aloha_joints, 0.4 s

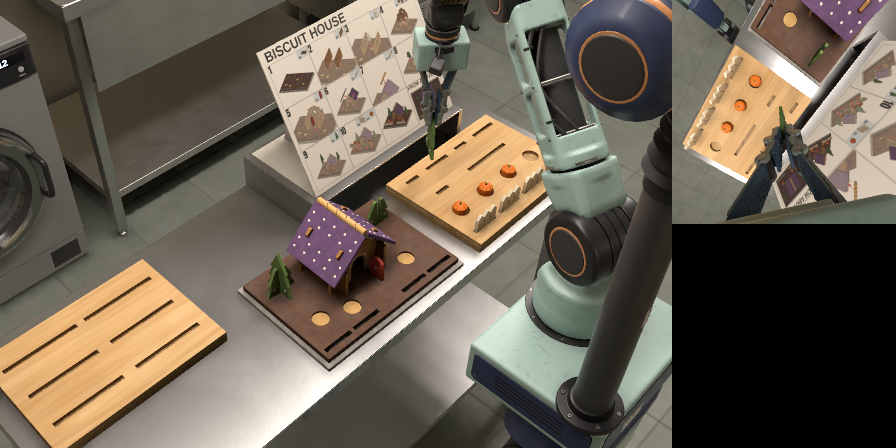R joints 16 38 -17 89 12 55 4, 519 -255 191, 1 0 -100, 64 77 0, 7. Torso joints 451. Base. Camera -288 825 1196, 50 -51 -70, -71 -71 0
[0.280, 0.655, -0.290, 1.546, 0.218, 0.960, 0.062, 0.05, 0.451, 0.000, 0.000, 0.000]

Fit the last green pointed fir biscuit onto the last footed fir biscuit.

[0.195, 0.548, -0.220, 1.679, 0.145, 0.926, -0.075, 0.06, 0.451, 0.000, 0.000, 0.000]
